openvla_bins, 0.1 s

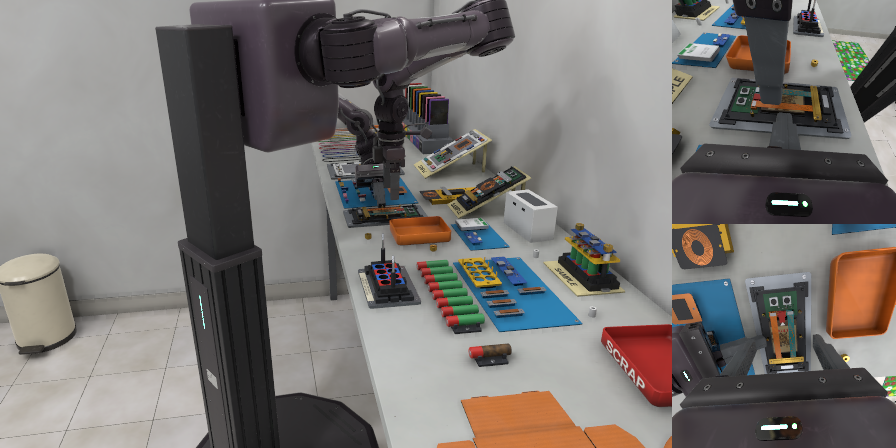R 142 -90 1391, 3 92 39, 10 38 -92, 82. L 122 -58 1456, 12 81 -58, -99 8 -9, 0. Base. Camera 1391, -3 -92 -39

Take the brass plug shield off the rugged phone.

116 131 128 128 128 128 190 128 128 128 128 128 128 0 128 128 128
